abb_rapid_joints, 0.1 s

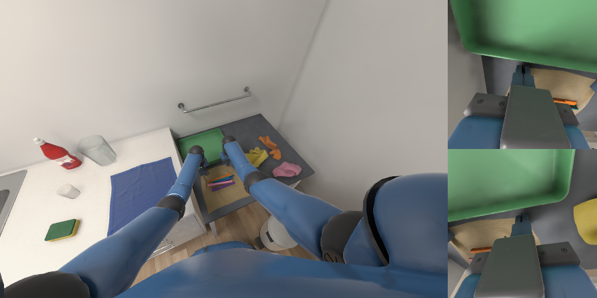R joints -9 36 43 0 -79 -5, 623 -132 793, 0 0 -100, 23 -97 0, 2. L joints -19 31 52 0 -83 32, 583 44 793, 0 -1 -100, 22 -97 1, 5. Torso joints 717. Base. Head -10 52. Camera 102 -13 1636, 61 -11 -79, -17 -98 0
T_ROB_R: MoveAbsJ [-8.6,36.2,43.3,0.2,-79.4,-4.7], vmax, fine, tool0;
T_ROB_R: g_MoveTo 1.8;
T_ROB_L: MoveAbsJ [-18.7,31.3,51.9,0.3,-83.1,31.6], vmax, fine, tool0;
T_ROB_L: g_MoveTo 5.4;
Set_torso [716.6];
Set_base [0.0,0.0,0.0];
Set_head [-10.1,52.1];

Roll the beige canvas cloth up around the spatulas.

T_ROB_R: MoveAbsJ [-8.6,36.6,42.1,0.1,-78.6,-4.8], vmax, fine, tool0;
T_ROB_R: g_MoveTo 3.3;
T_ROB_L: MoveAbsJ [-18.6,31.5,50.8,0.2,-82.5,31.6], vmax, fine, tool0;
T_ROB_L: g_MoveTo 4.7;
